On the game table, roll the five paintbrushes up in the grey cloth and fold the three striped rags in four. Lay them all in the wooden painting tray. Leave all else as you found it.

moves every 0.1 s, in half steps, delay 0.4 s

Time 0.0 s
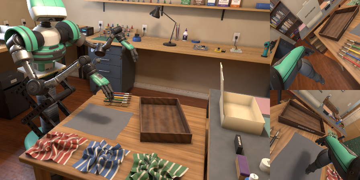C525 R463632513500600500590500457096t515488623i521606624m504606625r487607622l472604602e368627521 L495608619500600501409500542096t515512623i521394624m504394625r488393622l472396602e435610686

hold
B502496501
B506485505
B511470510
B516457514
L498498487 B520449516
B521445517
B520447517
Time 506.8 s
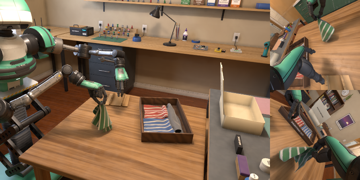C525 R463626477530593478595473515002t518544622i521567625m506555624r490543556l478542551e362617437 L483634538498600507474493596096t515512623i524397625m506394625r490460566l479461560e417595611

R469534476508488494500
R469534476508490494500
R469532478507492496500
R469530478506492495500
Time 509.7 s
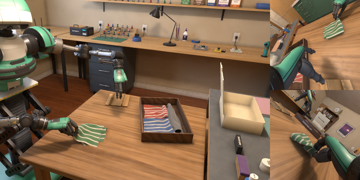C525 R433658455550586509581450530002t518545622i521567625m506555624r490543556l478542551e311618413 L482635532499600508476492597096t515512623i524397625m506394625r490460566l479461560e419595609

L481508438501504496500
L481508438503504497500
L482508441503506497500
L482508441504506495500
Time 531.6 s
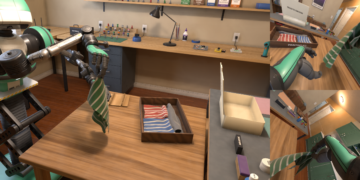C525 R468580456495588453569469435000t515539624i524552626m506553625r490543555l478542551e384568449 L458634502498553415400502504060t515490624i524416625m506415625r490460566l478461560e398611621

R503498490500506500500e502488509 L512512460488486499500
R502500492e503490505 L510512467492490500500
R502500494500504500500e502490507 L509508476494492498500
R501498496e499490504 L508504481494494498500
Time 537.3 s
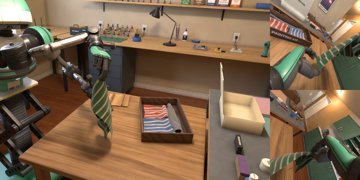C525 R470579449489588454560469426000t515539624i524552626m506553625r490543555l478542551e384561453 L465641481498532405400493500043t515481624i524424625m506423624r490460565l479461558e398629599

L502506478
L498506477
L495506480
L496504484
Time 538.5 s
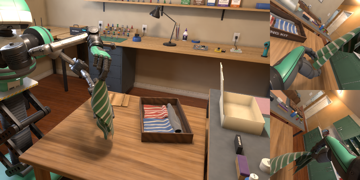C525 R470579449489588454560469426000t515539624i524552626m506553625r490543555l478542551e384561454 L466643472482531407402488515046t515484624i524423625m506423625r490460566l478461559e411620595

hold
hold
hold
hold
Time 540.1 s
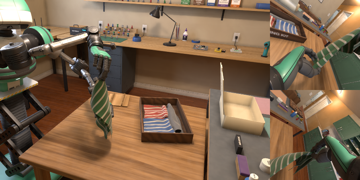C525 R470579449489588454560469426000t515539624i524552626m506553625r490543555l478542551e384561454 L466642473482531407402488515034t515478624i524429625m506429625r490460566l478461559e411620596

L499500496t500495500i500505500m500505500
L499500496t500495500i500505500m500505500
L501500498t500495500i500505500m500506500
Lt500495500i500505500m500506500
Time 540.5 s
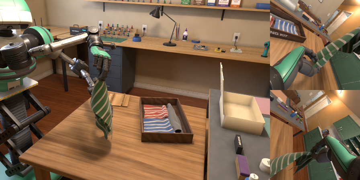C525 R470579449489588454560469426000t515539624i524552626m506553625r490543555l478542551e384561454 L466642472482531407402488515023t515474624i524435625m506436626r490460566l478461559e411620594

Lt500495500i500506500m500506500
Lt500495500i500506500m500506500
Lt500495500i500506500m500506500
Lt500495500i500506499m500505500
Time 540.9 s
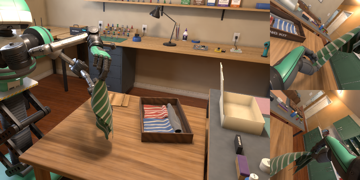C525 R470579449489588454560469426000t515539624i524552626m506553625r490543555l478542551e384561454 L466643471482531407402488515011t515468624i524442626m506442626r490460566l478461559e411621594

Lt500493499m500504499
Lt500493498m500504498
Lt500487496i498506498m499507496r500500498l501500499
Lt501481493i496509496m499510494r500500497l501500497
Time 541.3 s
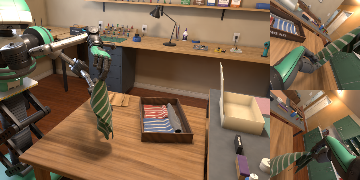C525 R470579449489588454560469426000t515539624i524552626m506553625r490543555l478542551e384561454 L466643471482531407402488515000t515463625i524448626m506449626r490460566l478461559e411620594

Lt501479492i496510496m499511494
Lr500500497l501500497
Lr500500497
Ll501499498
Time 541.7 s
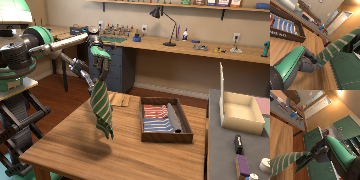C525 R470579449489588454560469426000t515539624i524552626m506553625r490543555l478542551e384561454 L466643471482531407402488515000t515463626i525450626m507450627r490460566l478461559e411620594

Lr500500497l500500498
Ll500500498
Lr500499497l500500498
Ll500499498
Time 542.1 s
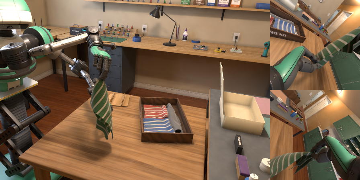C525 R470580449489588454560469426000t515539624i524552626m506553625r490543555l478542551e384561454 L466643471482531407402488515000t516463625i525451625m509450627r490460561l479461555e411620594

Lr500499498
Lr500499498l500499499
R498500499 L500498500501502498500l500499499e510488503
R495500494 L501496502503506497500r499499499
R491502489e492494479 L507490504507508496500r499498499l500499499
R486504483e488494469 L508486507512514493500
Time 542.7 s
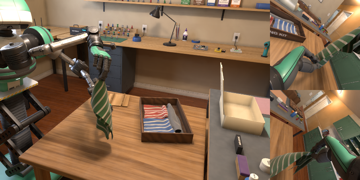C525 R470579449489588454560469426000t515539624i524552626m506553625r490543555l478542551e384561454 L466643471482531407402488515000t516463625i525451625m509450627r490459557l479460552e411620594

R483506480502498501500e486494463 L510484507515518490500
R480508475 L513482512518522487500
R478508475502498499500 L517482513520522487500
R479512479502498499500 L523482515520520487500e538406490
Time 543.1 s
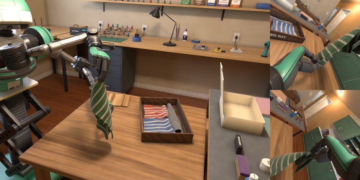C525 R469580448490588454560469427000t515539624i524552626m506553625r490543555l478542551e384561451 L467642471478534409402489519000t516463625i525451625m509450627r490457556l478458551e414616595

R478512481502498501500 L522482511519520485500e520448489
R478514483504500501500 L517482505517522484500e510484488
R477516485 L518484503517522484500
R477520485502502499500 L520484502518522482500
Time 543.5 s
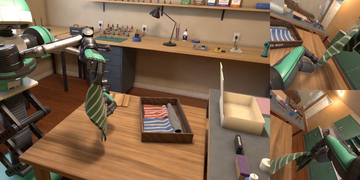C525 R465581444490589455561469427000t515539624i524552626m506553625r490543555l478542551e381561443 L469639473470546417405494531000t516463625i525451625m509450627r490457556l478458550e425597595

R477520487502502499500 L523482500518522482500
R474522490504502499500 L523484498518522482500
R473524492504502499500 L522486496516522482500
R470530489505504497500 L518490497513516485500
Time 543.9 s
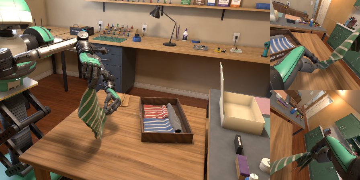C525 R460585440491590457561471427000t515539624i524552626m506553625r490543555l478542551e378563436 L474636476464562430411500546000t516463625i525451625m509450627r490457556l478458550e428590593

R465534490505506497500 L513492498509510490500
R467534492505506497500 L515492498510512486500
R473530494505504497500 L520490495511518482500
R476530497505504497500e485512481 L523488492514520479500
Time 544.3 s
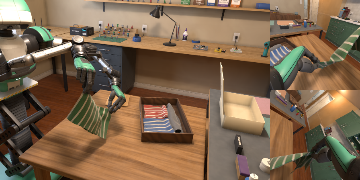C525 R455590438492591459560472425000t515539624i524552626m506553625r490543555l478542551e375566430 L479634476462574444420504559000t516463625i525451625m508450627r490457556l478458550e430590587

R476530497505506497500 L524488490515520477500
R475532499505508497500 L522488488513520477500
R475534501506508495500 L521490485513520477500
R476538505506508493500e484518485 L520490483511520476500
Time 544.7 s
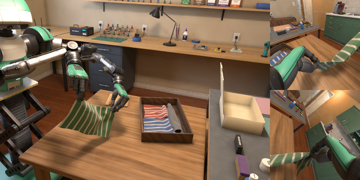C525 R449597436493592463557473422000t515539624i524552626m506553625r490543555l478542551e371571424 L482632476465582454427507568000t516463625i525451625m508450627r490457556l478458550e431588582

R476540505507510492500e485512487 L520490481511520476500
R474544509509510492500e485512487 L516492482509516478500
R474548511509512490500e487518488 L513494483506514479500
R474548511509512490500e488522490 L514496481506514479500
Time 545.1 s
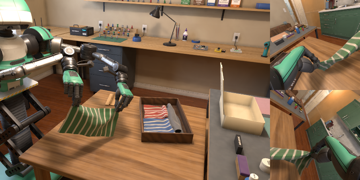C525 R444603436494594466552474419000t515539624i524552626m506553625r490543555l478542551e368575421 L487631474472590466437510577000t516463625i525451625m508450627r490457556l478458550e432586574

R478546512509512490500e488522492 L515494477505516476500
R480546511509510490500e490514493 L513494477505516474500
R482546513507510492500e493504494 L510498480505514476500
R484540512507510492500e497498497 L508500481502512480500
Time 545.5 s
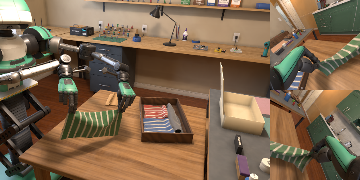C525 R439613438498596472545475414000t515539624i524552626m506553625r490543555l478542551e365578418 L491630471483595475450513585000t516463625i525451625m508450627r490457556l478458550e432584566

R490532512506508493500e499492498 L506498485499508483500
R491526508504506495500e499492498 L501500488500506487500
R494520507503504497500e500496500 L500500492500506492500
R497510503e500498500
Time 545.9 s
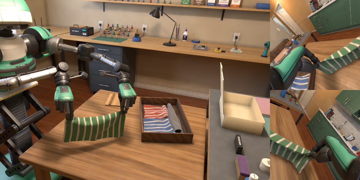C525 R435624441503597478535478409000t515539624i524552626m506553625r490543555l478542551e363581416 L495629466499598481464518591000t516463625i525451625m508450627r490457556l478458550e432583559

L500500500501500498500
R500498500500500500500
hold
hold
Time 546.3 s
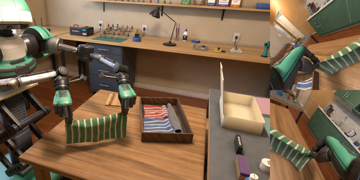C525 R433629443506598480531479407000t515539624i524552626m506553625r490543555l478542551e362580416 L496629463506598480469520593000t516463625i525451625m508450627r490457556l478458550e431583557

R498500499
hold
hold
R498500499
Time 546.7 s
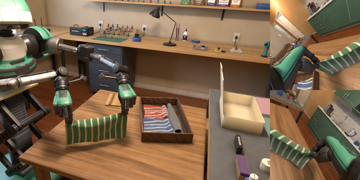C525 R433629443506598480531479407000t515539624i524552626m506553625r490543555l478542551e363580416 L496629463506598481469520593000t516463625i525451625m508450627r490457556l478458550e431583558

hold
hold
hold
hold
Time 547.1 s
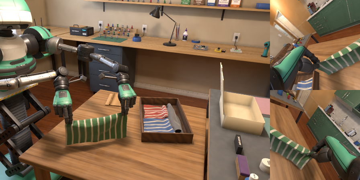C525 R433630443506598480531479407000t515539624i524552626m506553625r490543555l478542551e362580416 L496629463506598481469520593000t516463625i525451625m508450627r490457556l478458550e431583558

hold
hold
R497510503 L499510502498500499500
R496522507499500498500 L498522506
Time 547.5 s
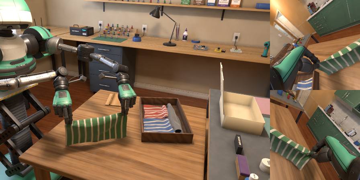C525 R433630443506598480531479407000t515539624i524552626m506553625r490543555l478542551e362580416 L496629463506598481469520593000t516463625i525451625m508450627r490457556l478458550e431583558

R493528517497500497500 L495528517498500499500
R491524524496500499500e515500513 L492524527496500499500
R489522532496500499500e522488519 L490522533494500498500
R490520535494500498500e525482522 L488522534494500498500
R490522533494500498500e524484524 L489522532494500498500
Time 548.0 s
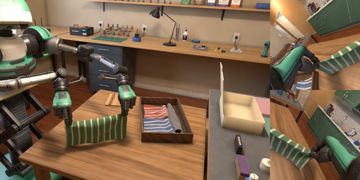C525 R433632443507598480530479407000t515539624i524552626m506553625r490543555l478542551e362581416 L496632464507598480469521593000t516463625i525451625m508450627r490457556l478458550e431585558

R489524530494500498500e524486524 L489526532494500498500
R490524528494500498500e526486526 L491524531494500498500
R489526530494500498500e525490528 L491526531494500498500
R491524531494500498500e526488533 L492524529494502498500
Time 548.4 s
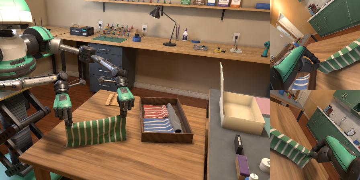C525 R431637449508597477530475408000t515539624i524552626m506553625r490543555l478542551e366580420 L494636470508597477470525592000t516463625i525451625m508450627r490457556l478458550e432588568

R489524530494500498500e527488535 L490526528494502498500
R490526528494500498500e527492537 L490528528492500500500
R490528528494500498500e522504533 L492528529492500500500
R492526529494500498500 L492526529492500498500
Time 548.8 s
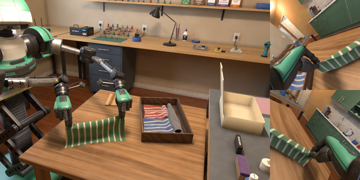C525 R429642455510596473530471409000t515539624i524552626m506553625r490543555l478542551e371577425 L492642476510596473470529591000t516463625i525451625m508450627r490457556l478458550e431592577

R490526528494500498500 L490526528494500498500
R490526528492500498500 L489526530494500498500
R490526528492500498500 L490526528494500498500
R491526531492500498500 L492526529492500498500
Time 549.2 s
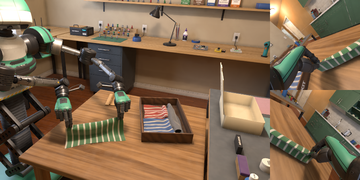C525 R427648461511594468529466410000t515539624i524552626m506553625r490543555l478542551e377576432 L490647482510594468471534589000t516463625i525451625m508450627r490457556l478458550e428596584

R491526531494500498500e516516538 L491526531492500498500e484518527
R489524530492500498500e518506545 L489526532492500498500
R489522530492500498500e517502549 L489522530492500498500
R489522532492500498500e517504551 L489522530492500498500
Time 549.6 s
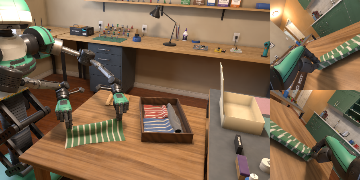C525 R425653467512592463529461412000t515539624i524552626m506553625r490543555l478542551e380581439 L488653488512592464471538588000t516463625i525451625m508450627r490457556l478458550e425600590

R490520533494500498500e515504550 L491522531492500498500
R489520530494500498500e511506547 L491524531492500498500
R492516527494500498500e508506544 L492518527492500498500
R491514522494500498500e506506537 L491514522494500498500
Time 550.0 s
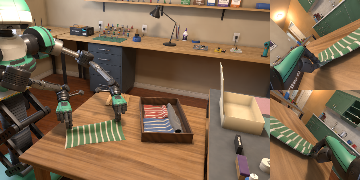C525 R423659473514590458528456415000t515539624i524552626m506553625r490543555l478542551e383584448 L486658494514590459472543586000t516463625i525451625m508450627r490457556l478458550e421605596

R493510517496500499500e504504528 L493510517496500499500
R497506510 L497506510
hold
hold
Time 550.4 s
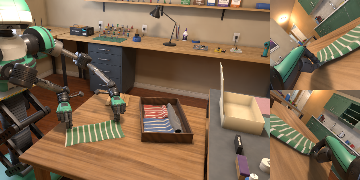C525 R421663479515588454527452417000t515539624i524552626m506553625r490543555l478542551e385585458 L484663500515588454473548583000t516463625i525451625m508450627r490457556l478458550e416610600

hold
hold
hold
Rt502514495i498492497m500496498r500500501l500500501 Lt500483494i497507497m497508495r500500501l500500501
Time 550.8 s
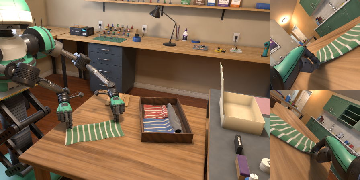C525 R420664481516587453527450418000t514539624i524552626m506553625r490543555l478542551e386585462 L483664502516587453473550582000t516463625i525451625m508450627r490457556l478458550e414612601

Rt501502498i500503500m500505500r500498504l501499503 Lt500495497i499496500m499496498r500500503
Rt501488500i500514500m500515501r500498507l501498507 Lt499509499i500484500m499485499r500502507l501503505
Rt501484500i500516499m500517501r500498508l501498505 Lt499515499m499480499r500503508l501503508
Rt500483501i499515500 Lt499516501i500483500m499482500r500502506
Ri500508500r500499503l500500502 Lt500509500m499491500r500501503
R498502499500500500500t500489501r500500502 Lm500498500r500500502
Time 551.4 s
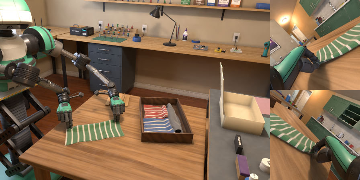C525 R420664481516587453527450418000t514539624i524553626m507554625r490543557l478541552e386585462 L483664502516587453473550582000t516462625i524449626m507449626r490457557l478458551e414612601

Rt500489501l500500502 Lt500504500
Rt499488501
Rt499487502 Lt500504501
Rt499487502 Lt500505501
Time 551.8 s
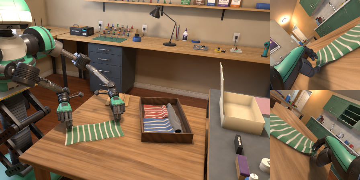C525 R420664481516587453527450418027t515529623i524570626m507571626r490540565l479539558e386585462 L483664502516587453473550582031t515475624i524430626m506428625r490460565l478461559e414611601

Rt499486502 L500500500
R499504502t499486502 Lt501505501
R499504502t499485502 Lt501505501
hold
Rt499485502 Lt501505501
Rt499485501
Rt499484501 L500500500t501505501
Lt500506501
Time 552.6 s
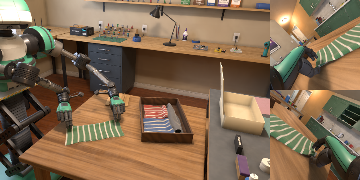C525 R420664481516586452527450418030t515526624i524571626m507571626r490541566l478539559e386585461 L483664502516587453473550582032t515476624i524429626m506429625r490460566l478461559e414611601

Rt499484501
Rt499484501
Rt499484501
Rt499484501
R496506501t499482501i500501499m500501499 L501502504t500506500i500499500m500499500
R487506500504498501500 L502500509502500501500
R479502500507496504500t498482501m500501500 L502496513506500502500
R473496498509492505500 L504492514508500502500
R475486493511490505500e492488456 L505482512510496503500
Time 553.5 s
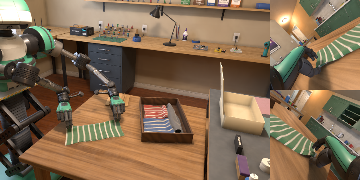C525 R420663481516587453527450418032t515524624i524571626m507571626r490541566l478539559e386585461 L483664502516587453473550582034t515478625i524429626m506429625r490460566l478461559e415611602

R481474486512488508500t496489500e487486438 L504470509512492503500t500498500
R490462476514484508500t498499500e480480425 L499460504513488506500t500496500
R498454472514480508500t500512500e476466424 L494458500515484506500t500496500
R503456470513480506500t501514499 L490460499515480506500t500497500
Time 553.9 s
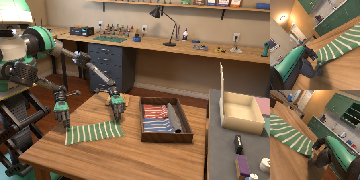C525 R416662481516589458531455416043t516514625i524572625m507572625r490541566l478539559e386583458 L484663505515589456472546584040t515483625i524428626m506428625r490460566l478461559e415609603

R505466470509480505500 L482470499510478507500
R506476471507482506500t501505499 L478476498508476509500e501478511
R508482471507482506500 L475482499508474509500
R509484469507480506500 L475484499508470507500
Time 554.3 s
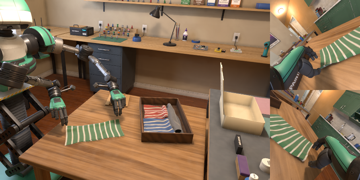C525 R415654477516594469543465417044t514513625i524572625m507572625r490541566l478539559e382578443 L483655506515593467462537585037t515480625i524428626m506428625r490460566l478461559e420597607

R511486462507476506500 L478486498508472507500
R515486456507472506500 L480490498507478506500
R516486453507470506500e447458447 L482492499505482504500
R515486454507470506500 L484496499505484504500
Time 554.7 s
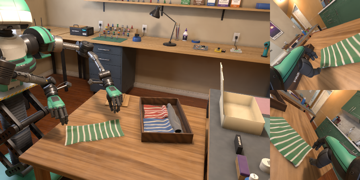C525 R416650472516596476554471421036t515521624i524572625m507572625r490541566l478539559e377570432 L479651506515595474448530580036t515479625i524428626m506428625r490460566l478461559e420590609

R514486458507472506500 L482492497505482504500
R516488461505474504500e439490451 L476494497505478506500
R514490467505478504500e444508457 L474494495507474506500
R515494471505482504500e450520463 L473494492507470506500
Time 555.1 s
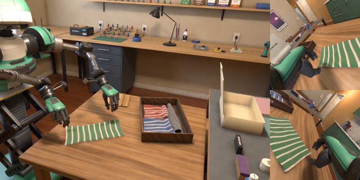C525 R420647462515598484572478434036t515521624i524572625m507572625r490541566l478539559e367562421 L475648506515597482433524570036t515479625i524428626m506428625r490460566l478461559e419592610

R518496474503482503500e458522471 L474494490507468506500
R520496475501484502500e464512475 L474498488506468508500
R519496476501486502500e473500484 L477500485504470507500
R523498480503486503500e482496491 L478502483505470506500
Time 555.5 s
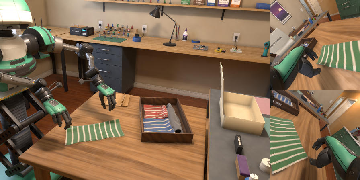C525 R423644455514599491583483447036t515521624i524572625m507572625r490541566l478539559e355559411 L470647505514598488421518559036t515479625i524428626m506428625r490460566l478461559e420594608

R527498479501486502500e489496495 L480502482503470505500
R531500478501484502500 L482506482503474505500
R543500473501480504500e495508496 L487506486503482505500
R555500468501478504500e499512498 L493502490501488502500
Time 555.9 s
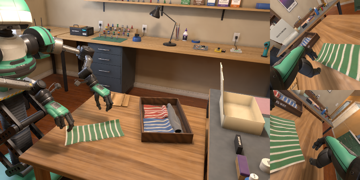C525 R426644450513599493588486455036t515521624i524572625m507572625r490541566l478539559e348562406 L465647503511599493410513542036t515479625i524428626m506428625r490460566l478461559e422597601

R558502465501476504500e511504505 L493502494501490502500
R558506467501474504500 L493504494501492502500
R562502466501474502500 L495500494500492500500
R561502463501476502500e522512511 L496500493500492500500
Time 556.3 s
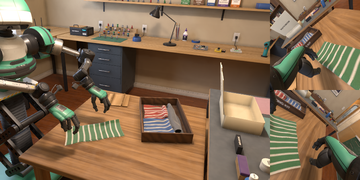C525 R435644445510599496594489469036t515521624i524572625m507572625r490541566l478539559e346562406 L461648500508600497403509524036t515479625i524428626m506428625r490460566l478461559e424600593

R559502463501476504500e527514514 L495502494501492502500
R558502465501476504500 L494502492501492502500
R555500470499478502500 L492504491499488502500
R547500474499480502500 L491504489499484502500
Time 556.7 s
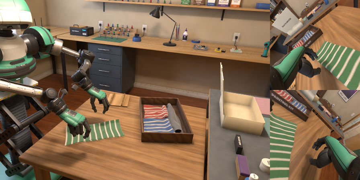C525 R448645438507600498599493486036t515521624i524572625m507572625r490541566l478539559e350562407 L460648498508600498402508518036t515479625i524428626m506428625r490460566l478461559e425601590

R535502481499484502500 L487506486501480504500
R527502487499486502500 L487508482501476504500e508500459
R521502494500488500500 L485510481501476504500
R520504497500490500500 L488508484501478502500
